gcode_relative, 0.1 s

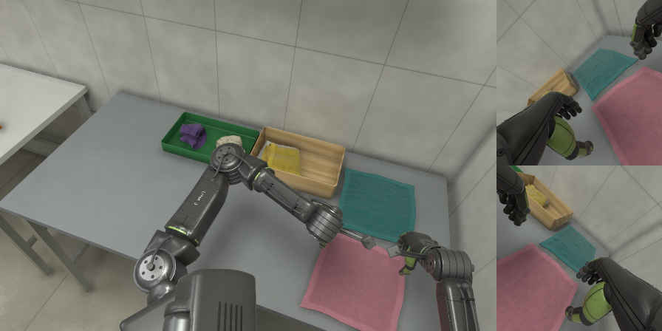R 607 -40 151, 1 2 -100, 74 67 2, 57, tips 15 11 124, 21 83 126, 4 83 125, -12 84 122, -28 85 109. L 486 128 151, 1 2 -100, -86 -51 -2, 58, tips 15 -10 124, 21 -83 125, 4 -83 126, -13 -83 122, -28 -86 109. Base. Camera 13 -142 972, 39 55 -74, 84 -55 3

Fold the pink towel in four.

T1 G91 G1 X0.0 Y0.0 Z0.0 A0.0 B0.0 C0.0 S56.8
M100 (base) -5.6 -2.6 -1.4
